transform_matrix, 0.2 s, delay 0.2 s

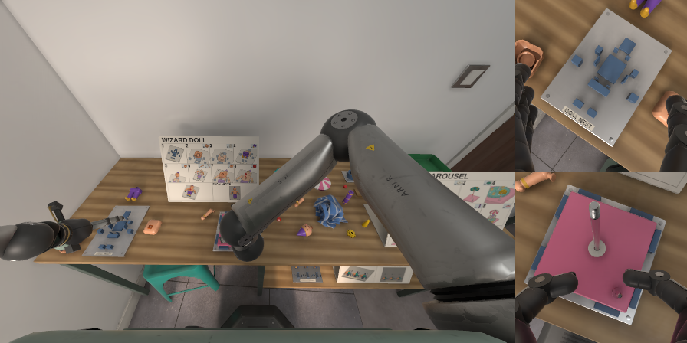R 418 70 77, 54 19 -82, 41 -91 6, 39, tips 0 -30 129, 23 102 129, 0 27 131, -23 102 129. L 397 558 124, 50 28 -82, 50 -87 1, 126, tips 0 76 145, 23 -74 147, 0 -74 147, -23 -74 147. Base. Head 0 46. Camera 134 3 679, 69 0 -72, 0 -100 0
right matrix: 0.736 0.412 0.537 0.418 0.371 -0.909 0.189 0.070 0.566 0.060 -0.822 0.077; gripper: 0.039; thumb: 0.000 -0.030 0.129; index: 0.023 0.102 0.129; middle: 0.000 0.027 0.131; ring: -0.023 0.102 0.129
left matrix: 0.709 0.498 0.500 0.397 0.410 -0.867 0.282 0.558 0.574 0.005 -0.819 0.124; gripper: 0.126; thumb: 0.000 0.076 0.145; index: 0.023 -0.074 0.147; middle: 0.000 -0.074 0.147; ring: -0.023 -0.074 0.147
base: 0.000 0.000 0.000
head: 0.000 0.802

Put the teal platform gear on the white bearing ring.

right matrix: 0.742 0.395 0.542 0.418 0.363 -0.916 0.170 0.062 0.563 0.071 -0.823 0.134; gripper: 0.038; thumb: 0.000 -0.029 0.129; ring: -0.023 0.103 0.129
left matrix: 0.709 0.498 0.499 0.397 0.410 -0.867 0.282 0.558 0.574 0.005 -0.819 0.123
